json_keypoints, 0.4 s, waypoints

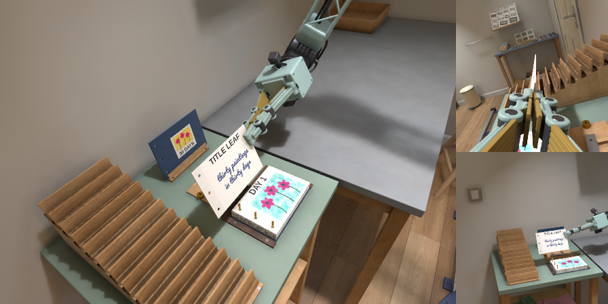R 865 64 170, 10 98 -20, 89 -18 -43, 1. Base. Camera 664 544 574, 36 -66 -66, -90 -42 -7
{"arm": {"points": [853.7, -53.4, 193.5, 856.1, 65.4, 174.0, 874.3, 61.8, 165.1]}, "base": [0.0, 0.0, 0.000]}

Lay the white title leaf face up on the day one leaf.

{"arm": {"points": [835.1, -80.9, 157.3, 832.4, 39.0, 146.1, 843.7, 36.0, 129.9]}, "base": [-0.1, 0.0, 0.000]}
